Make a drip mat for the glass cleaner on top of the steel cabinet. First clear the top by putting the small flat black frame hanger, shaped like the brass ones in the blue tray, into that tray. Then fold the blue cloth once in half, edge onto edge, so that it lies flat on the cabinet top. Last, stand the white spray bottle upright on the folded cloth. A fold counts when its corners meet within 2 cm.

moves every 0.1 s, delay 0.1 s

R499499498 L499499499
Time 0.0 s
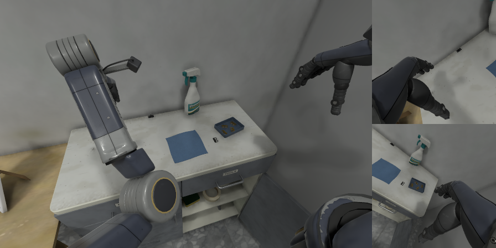C542 R576556338500600500470500595096t515488623i521606624m504606625r487607622l472604602e620558270 L443581357500600500530500405096t515512623i521394624m504394625r487393622l472396602e482583287

Rm500498500
Ri498500500m500481499r500489501l500498501
Ri496500500m500456485r500458494l502476507
Ri495500500m502446462r502437467l506446496 L500500498
Rm502461457r503452448l507440467
Ri498500500m502484471l504464455
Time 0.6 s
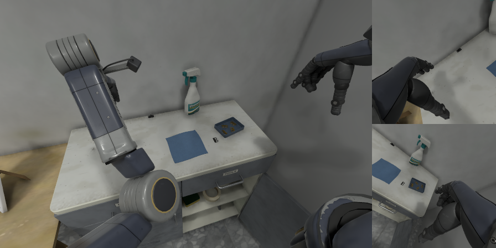C542 R576556338500600500470500595080t515488623i517606624m504559607r488560612l475574609e620558270 L443581357500600500530500405096t515512623i521394624m504394625r487393622l472396602e482583287

Rl501491467
Rm500499494l500501488
Rm500500495r500500495l501500495
Rl501501496 Lm500502500
Rr500500498l501500498 Li498500500m500519499r500511501l500502501
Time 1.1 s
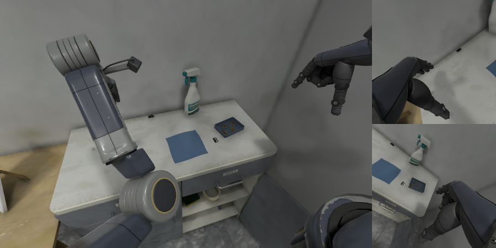C542 R576556338500600500470500595072t515488623i515606624m506543575r490540569l479538562e620558270 L443581357500600500530500405096t515512623i521394624m504394625r487393622l472396602e482583287

Rr500500499l500501499 Li496500500m500544485r500542494l502524507
Li495500500m501554462r502563467l506554496
Lm502539457r503549448l507560467
Li498500500m501516471l504536455
Lm501503489l501509467
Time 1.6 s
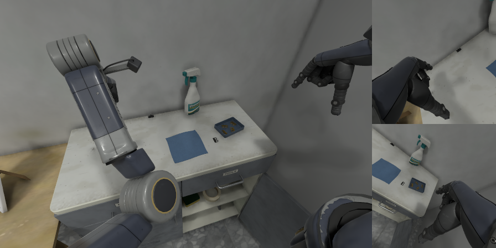C542 R576556338500600500470500595072t515488623i515606624m506543574r490540566l479539560e620558270 L443581357500600500530500405073t515512623i516396624m505453590r489458589l477453595e482583287

Lm501501494l500499488
Rt500501500i500499500 Lm500500495r500499495l501500495
R496505502500498500500t500509502i500491502 Ll501499496
R492513507500494500500t500513501i500488501 Lm500500499l500499497
R487521511500490500500t500514499i500485496
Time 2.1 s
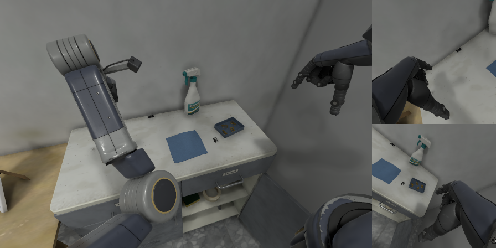C542 R576557338500600500469500595067t515491624i515602625m506543574r490540566l479539560e620559271 L443581357500600500530500405072t515512623i515394624m506457574r490460567l479462561e482583288

R485527514501488500500t500511494i500488491
R483530516501486500500t500511488i501487483e496523513
R481532517500485500500t501511484i501489487e494521515
R481532517500485500500t501512488i501490493e493522516
R481533517501485500500t500505494i500497499e492522515
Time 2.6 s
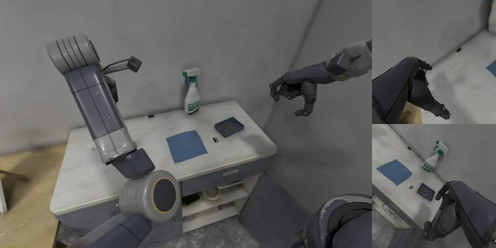C542 R567572347500600500447500585033t516513613i516577609m506543574r490540566l479539560e618570278 L443581357500600500530500405072t515512623i515394624m506457574r490460566l479461559e482583287

R481533517501485500500t500502498i500497500
R481532518500485500500t500501499i500498499
R481533518500485500500t500506499i501494498m500500498r500501498l500500498
R481533518501485500500t500501500i500498500m500501500r500501500l500499500
R481533517501485500500t501505499i501495499m500500499r500500499l500500499
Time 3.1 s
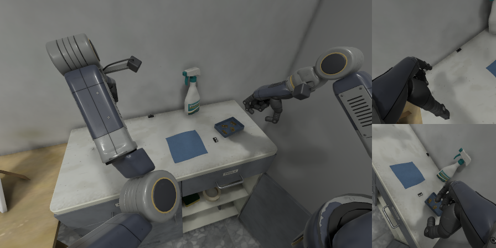C542 R557591357500600499425500566022t516520606i517570607m506543573r490540565l479539559e612581288 L443581357500600500530500405072t515512623i515394624m506457574r490460566l479461559e482583287

R481532517501485500500t500500501i499503501m500500501r500500501l500500501e486512517
R482532517501485500500e486509517
R482533517501485500500e484509519
R481533518500485500500t500499500i500501500
R481532518500485500500
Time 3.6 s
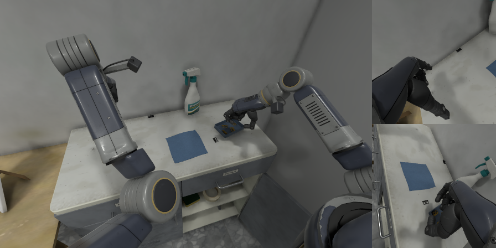C542 R547610368500600500409500541021t516522607i517572608m506544574r490540566l478539559e604588297 L443581357500600500530500405072t515512623i515394624m506457574r490460566l479461559e482583287

R481532517501485500500
R482532516501486500500
R483529515501487500500 L499499498
R485524513501488500500
R488519510501490500500e482497516
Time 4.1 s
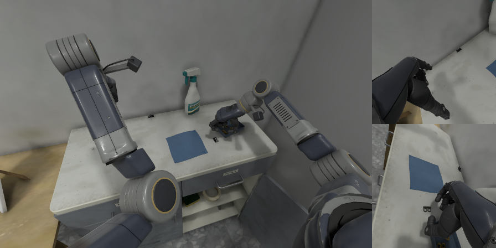C542 R537628378500600500401500514021t516522607i517572608m506544574r490540566l478539560e592592308 L443581357500600500530500405072t515512623i515394624m506457574r490460566l479461559e482583287

R491515508501493500500
R495509505501496500500
hold
R499499499
hold
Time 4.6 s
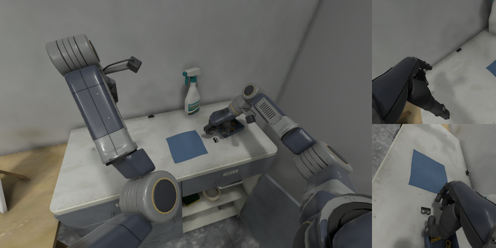C542 R533635382499600500400499502021t516522607i517572608m506544574r490540566l478539560e586592313 L443581357500600500530500405072t515512623i515394624m506457574r490460566l479461559e482583287

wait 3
R499498498
hold
hold
R499500498
R499505498
R500511497
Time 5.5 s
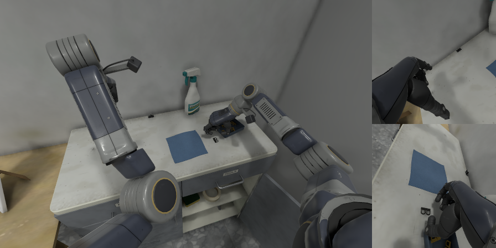C542 R533635382499600500400499503021t516522607i517572608m506544574r490540566l478539560e586592313 L443581357500600500530500405072t515512623i515394624m506457574r490460566l479461559e482583287

R500514497
R500514498
R500513498
R500512498
R499506498
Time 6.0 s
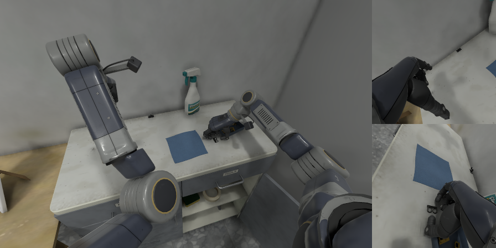C542 R533643381499600500400499503021t516522607i517572608m506544574r490540566l478539560e585595312 L443581357500600500530500405072t515512623i515394624m506457574r490460566l479461559e482583287

R499501498
hold
Ri500501501
Rt501504500i500497501
Rt501505500i500496501
Ri501495500
Ri500495500
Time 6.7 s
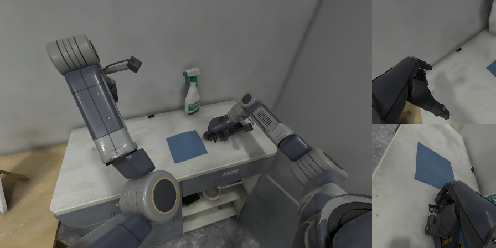C542 R533644381499600501400499503017t517525606i517569607m506544574r490540566l478539560e584596312 L443581357500600500530500405072t515512623i515394624m506457574r490460566l479461559e482583287

Rt500502500i500496500
Ri500496500
Rt500503501i500496501
Rt500503501i500496501
Rt500504500i500496501
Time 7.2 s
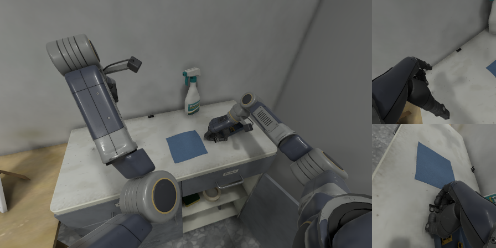C542 R533644381499600501400499503010t517528606i518563607m506543574r490540566l478539560e584596312 L443581357500600500530500405072t515512623i515394624m506457574r490460566l479461559e482583287

Rt501504500i501495500
Ri501495500
Rt500499500i500499500
R500502498t500501498i500498498m500500499r500500499l500500499
Rt500503498i500497498m500500497r500500497l501500497
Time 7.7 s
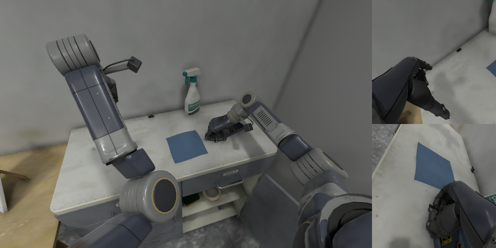C542 R533644381499600501400499503005t518531607i518559608m506543574r490540566l478539560e585596312 L443581357500600500530500405072t515512623i515394624m506457574r490460566l479461559e482583287

Rt500504499
Rm500500497r500500497l501501497
Ri501496499m500500497r500500497
Rm500500497l500500498
Rm500500497r500500497l500500498
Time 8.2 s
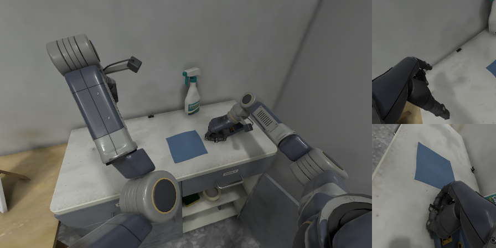C542 R533644381499600501400499503005t518532606i518560607m506544569r490540562l479540556e584596312 L443581357500600500530500405072t515512623i515394624m506457574r490460566l479461559e482583287

hold
Rm500500497l500501498
Rm500501498r499501498
hold
hold
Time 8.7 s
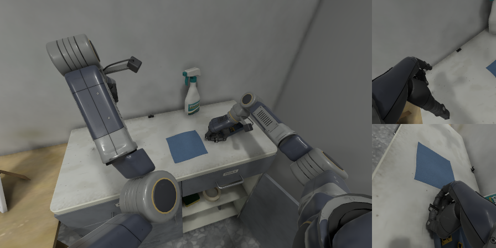C542 R533644381499600501400499503005t518532606i519560608m506544565r490541558l479541553e584596312 L443581357500600500530500405072t515512623i515394624m506457574r490460566l479461559e482583287

R500498498
R500493498
R499489499i500495498r500501499
R499488499
R499487499500503500500e504493501
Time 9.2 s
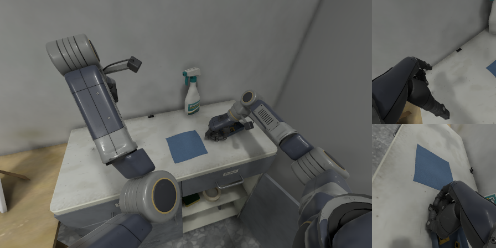C542 R533641381499600500400499503005t518532607i518559608m506545565r490542557l478541552e585595311 L443581357500600500530500405072t515512623i515394624m506457574r490460566l479461559e482583287

R500485499500507500500
R500482499500510500500
R500482499500513500500
R502487502500516500500
R504494504500517500500
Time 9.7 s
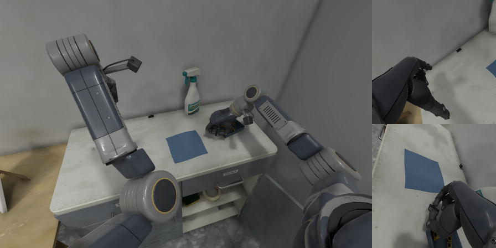C542 R533633381500600500402499521005t518532607i518559608m506545565r490542557l478541552e589593310 L443581357500600500530500405072t515512623i515394624m506457574r490460566l479461559e482583287

R504498504500518500500
R504500504500519500500
R504500505500518500500e506500494
R505499505500518500500
R504498505501518500500
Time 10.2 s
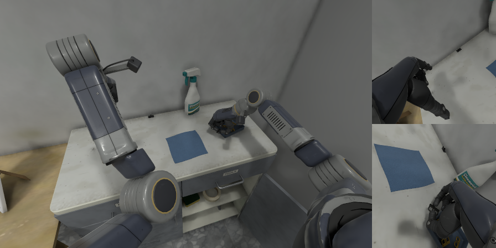C542 R536633385500600500415500553005t518532607i518559608m506545565r490542557l478541552e593595305 L443581357500600500530500405072t515512623i515394624m506457574r490460566l479461559e482583287

R504499504501518499500
R504499504500519499500
R505499505500519500500
R505500505500518500500
R504500505500518500500e501498501
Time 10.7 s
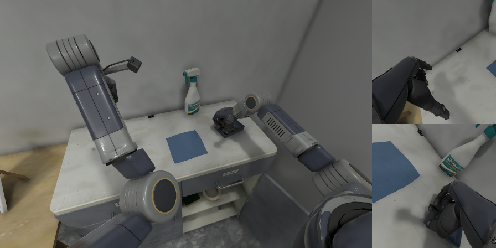C542 R539633388500600500439500579005t518532607i518559608m506545565r490542557l478541552e595596303 L443581357500600500530500405072t515512623i515394624m506457574r490460566l479461559e482583287

R504499505500519500500
R504498505500519500500
R504499504500518500500
R504499504500518500500
R504499504500518500500
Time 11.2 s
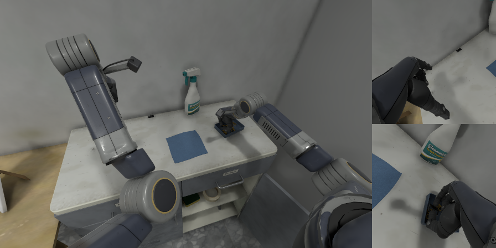C542 R541633391500600500470500595005t518532607i518559608m506545565r490542557l478541552e594596303 L443581357500600500530500405072t515512623i515394624m506457574r490460566l479461559e482583287

R504499505501519499500
R504499505501519499500e494497508
R505499505500518500500
R505499505500518500500
R504499505500519500500
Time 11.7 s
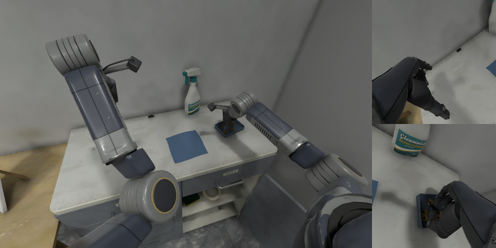C542 R544633395500600500505500600005t518532607i518559608m506545565r490542557l478541552e592595306 L443581357500600500530500405072t515512623i515394624m506457574r490460566l479461559e482583287

R504499504500519500500
R504499504500518500500t498503498i501495497
R504499505500518500500e489494512
R505499505500518499500
R505498505500518499500
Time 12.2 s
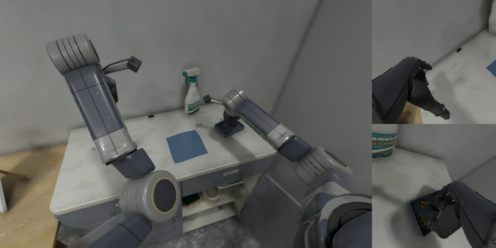C542 R547633398500600500540500592005t517533607i518559608m506545565r490542557l478541552e586594311 L443581357500600500530500405072t515512623i515394624m506457574r490460566l479461559e482583287

R504498505500519500500
R504499505500519500500
R504499504500518500500
R504499504501516499500
R503500503501514499500
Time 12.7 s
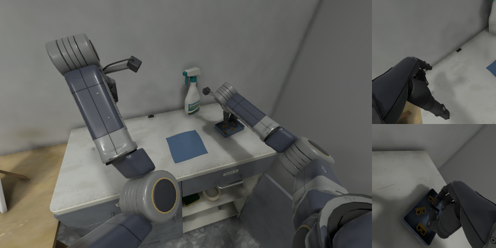C542 R550632401500600500569500572005t517533607i518559608m506545565r490542557l478541552e578592317 L443581357500600500530500405072t515512623i515394624m506457574r490460566l479461559e482583287

R502503502500511500500
R501507501500507500500
R501512500500503500500e495500502
R500515499
R500515499
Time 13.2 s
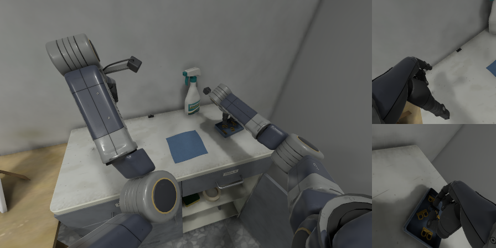C542 R551637403500600500579500561005t517533607i518559608m506545565r490542557l478541552e573592320 L444581357500600500530500405072t515512623i515394624m506457574r490460566l479461559e482583287

R499514498
R499507498
R500501499
hold
hold
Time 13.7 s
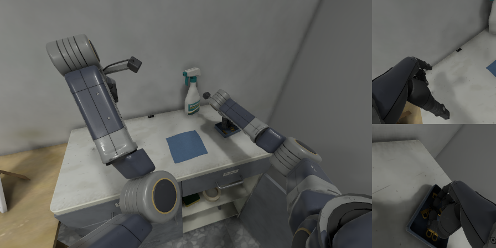C542 R551642403500600500579500561005t517533607i518559608m506545565r490542557l478541552e572594319 L444581357500600500530500405072t515512623i515394624m506457574r490460566l479461559e482583287

Rt499502499i501496498
Rt500501499i500498499
Rt500499500i500501500
Rt500497501i500502500
Rt500496501i500504500
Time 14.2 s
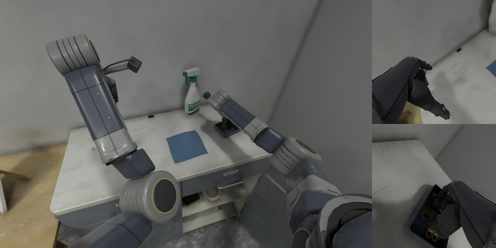C542 R551642403500600500579500561005t517532606i518560608m506545565r490542557l478541552e572594319 L444581357500600500530500405072t515512623i515394624m506457574r490460566l479461559e482583287

Rt500495500i499507500m500499503r500500502l500500502
Rt500497499m500499505r500499504l500500503
Rm500500506r500499503l500499503
Rm500500505r500498504
Rm500500504r500498503l500500502
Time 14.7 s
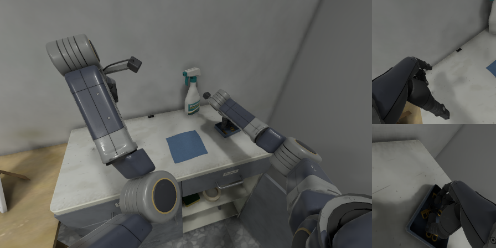C542 R551642403500600500579500561014t517527606i517567608m506544571r490541561l478540555e572594319 L444581357500600500530500405072t515512623i515394624m506457574r490460566l479461559e482583287

Rr500499503l500500502
R499493498r500500502
R499487498m500500501l501500502
R500481499r500501502
R500478499
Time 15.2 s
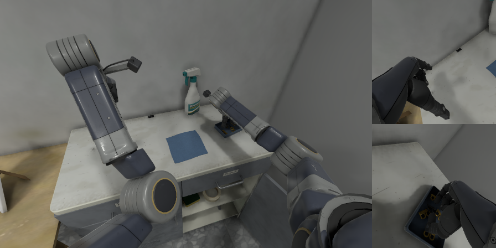C542 R551639402500600500579500561014t517527606i517567608m506543574r490540565l478540558e573593319 L444581357500600500530500405072t515512623i515394624m506457574r490460566l479461559e482583287

R499477499l500499501
R499480499
R499487499
hold
hold
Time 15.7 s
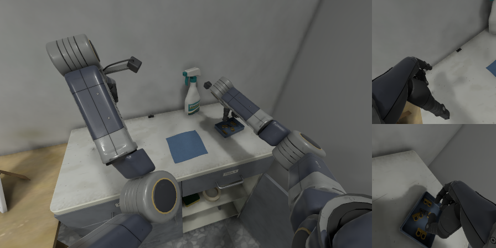C542 R551629403500600500579500561014t517527606i517567608m506543574r490540566l478539560e573589321 L444581357500600500530500405072t515512623i515394624m506457574r490460566l479461559e482583287

hold
Rt500500502i500501502
Rt501494509i499508510
Rt500481516i497522516
Rt499469515i498530512
Rt500471507i500524504
Rt498481500i501511500
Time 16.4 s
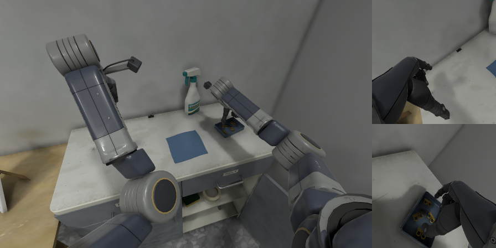C542 R551630403500600500579500561054t517501625i514596625m506543574r490540566l478539560e573589321 L443581357500600500530500405072t515512623i515394624m506457574r490460566l479461559e482583287

Rt498491498i501506499
hold
hold
hold
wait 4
R496499494500495501500t500510502i500491502 L504505498500500499500t500496501i500504501
